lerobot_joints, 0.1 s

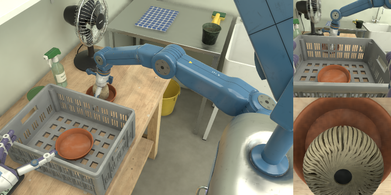R joints 105 14 39 0 -56 70, 738 -359 24, 17 2 -99, 11 -99 0, 126, tips 0 -91 135, 12 90 136, -12 90 136. L joints 114 13 49 75 -98 -27, 679 117 271, -3 -100 -8, -100 3 2, 126, tips 0 75 145, 12 -74 147, -12 -74 147. Torso joints 735. Camera 231 389 893, 24 -66 -71, -93 -37 3
{"right_j1.pos": 105.2, "right_j2.pos": 13.6, "right_j3.pos": 38.9, "right_j4.pos": 0.2, "right_j5.pos": -55.5, "right_j6.pos": 70.1, "right_grip.pos": 100, "right_thumb_x.pos": 0.0, "right_thumb_y.pos": -91.3, "right_thumb_z.pos": 134.7, "right_index_x.pos": 11.5, "right_index_y.pos": 90.3, "right_index_z.pos": 135.9, "right_middle_x.pos": -11.5, "right_middle_y.pos": 89.6, "right_middle_z.pos": 136.0, "left_j1.pos": 113.5, "left_j2.pos": 13.1, "left_j3.pos": 49.1, "left_j4.pos": 75.0, "left_j5.pos": -98.1, "left_j6.pos": -27.2, "left_grip.pos": 100, "left_thumb_x.pos": 0.0, "left_thumb_y.pos": 75.1, "left_thumb_z.pos": 145.5, "left_index_x.pos": 11.5, "left_index_y.pos": -74.1, "left_index_z.pos": 146.5, "left_middle_x.pos": -11.5, "left_middle_y.pos": -74.1, "left_middle_z.pos": 146.5, "t1.pos": 735.0}

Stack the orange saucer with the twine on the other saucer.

{"right_j1.pos": 104.3, "right_j2.pos": 13.6, "right_j3.pos": 38.3, "right_j4.pos": 0.5, "right_j5.pos": -54.7, "right_j6.pos": 70.3, "right_grip.pos": 100, "right_thumb_x.pos": 0.0, "right_thumb_y.pos": -92.0, "right_thumb_z.pos": 134.5, "right_index_x.pos": 11.5, "right_index_y.pos": 89.7, "right_index_z.pos": 135.6, "right_middle_x.pos": -11.5, "right_middle_y.pos": 90.4, "right_middle_z.pos": 135.6, "left_j1.pos": 113.6, "left_j2.pos": 13.1, "left_j3.pos": 49.2, "left_j4.pos": 75.0, "left_j5.pos": -98.1, "left_j6.pos": -27.3, "left_grip.pos": 100, "left_thumb_x.pos": 0.0, "left_thumb_y.pos": 75.1, "left_thumb_z.pos": 145.5, "left_index_x.pos": 11.5, "left_index_y.pos": -74.1, "left_index_z.pos": 146.5, "left_middle_x.pos": -11.5, "left_middle_y.pos": -74.1, "left_middle_z.pos": 146.5, "t1.pos": 735.1}
